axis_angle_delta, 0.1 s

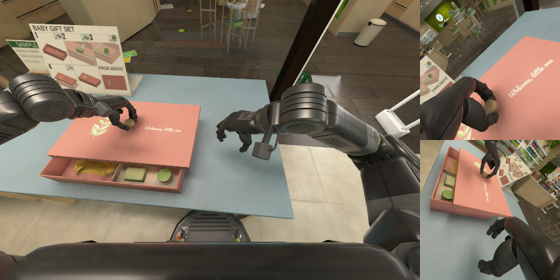R 340 -70 143, 0 1 -100, 61 79 1, 56, tips 15 11 124, 23 82 125, 6 82 125, -10 40 66, -22 39 60. L 428 285 133, 1 -2 -100, -97 24 -1, 23, tips 15 -27 124, 24 -65 126, 6 -66 125, -10 -43 56, -22 -42 51. Base. Head 0 52. Camera 109 1 517, 54 0 -84, 0 -100 0

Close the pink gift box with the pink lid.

right position: 0.0 0.0 0.0; gripper: 5.7; thumb: 0.0 0.0 0.0; index: 0.0 0.0 0.0; middle: 0.0 0.0 0.0; ring: 0.0 0.0 0.0; little: 0.0 0.0 0.0
left position: -1.8 1.0 -0.1; rotation: 0.08 0.98 -0.17 0.1; gripper: 0.9; thumb: 0.2 -2.7 -1.0; index: -0.2 1.5 -0.5; middle: 0.0 1.2 -0.5; ring: 0.0 0.0 0.0; little: 0.0 0.0 0.0
base: 0.0 0.0 0.0
